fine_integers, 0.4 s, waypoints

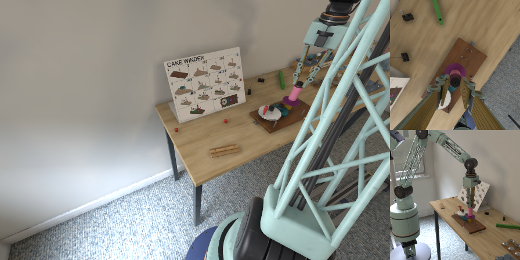R 452 -599 194, 0 0 -100, -91 -40 0, 30. Base. Camera 51 174 608, 61 -31 -73, -46 -89 0
45172,-59939,19394,26299,-17136,-11,3005,0,0,0

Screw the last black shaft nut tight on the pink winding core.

45164,-60039,19399,26203,-17260,-8,1524,1,-2,0
